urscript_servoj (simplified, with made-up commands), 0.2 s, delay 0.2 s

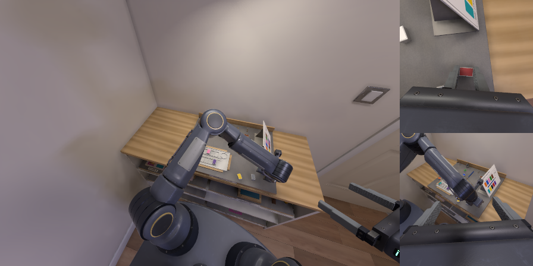R joints 16 -31 -18 126 36 69 84, 291 -252 347, 59 64 -50, 73 -68 0, 110. L joints -16 75 44 89 84 -67 97, 471 -149 41, 43 -3 -90, -7 -100 0, 29. Torso joints 503. Base. Camera 42 32 714, 60 28 -75, 43 -90 0
right: servoj([0.2725, -0.5482, -0.3169, 2.1963, 0.6293, 1.2048, 1.4681])
right: rq_move(0)
left: servoj([-0.2877, 1.3092, 0.7651, 1.5490, 1.4710, -1.1703, 1.6964])
left: rq_move(187)
set_torso([0.503])
set_base([0.000, 0.000, 0.0000])

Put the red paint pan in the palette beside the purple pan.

right: servoj([0.2728, -0.5493, -0.3159, 2.1963, 0.6291, 1.2050, 1.4693])
left: servoj([-0.1538, 1.1699, 0.8381, 1.7192, 1.4909, -1.1279, 1.5286])
left: rq_move(198)
